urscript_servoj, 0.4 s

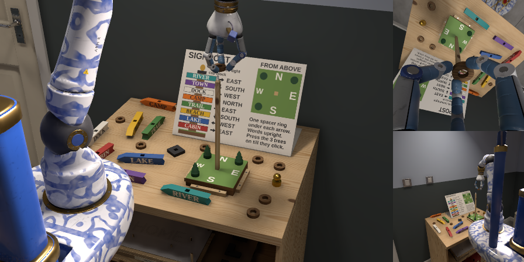R joints 31 16 -2 87 4 79 -123, 442 -226 1148, 1 6 -100, 0 100 6, 28, tips 0 -18 144, 22 9 145, -22 9 146. Torso joints 558. Base. Camera -708 -616 1666, 80 32 -51, 37 -93 -2
servoj([0.5398, 0.2721, -0.0332, 1.5129, 0.0652, 1.3802, -2.1528])
rq_move(204)
set_thumb([0.000, -0.018, 0.144])
set_index([0.022, 0.009, 0.145])
set_middle([-0.022, 0.009, 0.146])
set_torso([0.558])
set_base([0.000, 0.000, 0.0000])

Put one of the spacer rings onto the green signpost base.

servoj([0.5028, 0.3453, -0.0134, 1.3971, 0.0711, 1.4234, -2.0943])
rq_move(231)
set_index([0.012, 0.007, 0.142])
set_middle([-0.012, 0.007, 0.142])
set_base([0.000, 0.000, 0.0001])
